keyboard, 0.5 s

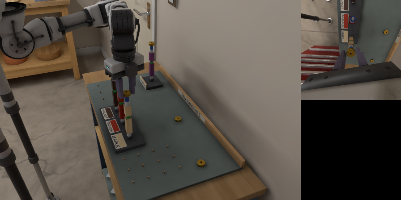R -76 455 678, 0 100 0, 79 0 61, 32. Base. Camera 685, 0 58 81, 100 0 0

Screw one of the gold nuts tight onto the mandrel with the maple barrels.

> d1 q57
